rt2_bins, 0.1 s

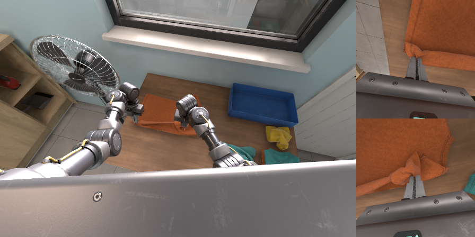R 471 -62 67, 2 0 -100, -30 -95 0, 3. L 527 227 44, -28 8 -96, -29 -96 0, 3. Base. Camera 115 -3 800, 48 -3 -88, -6 -100 0

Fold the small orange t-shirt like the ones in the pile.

0 125 129 130 128 126 128 255 127 128 129 127 125 128 253 128 128 128
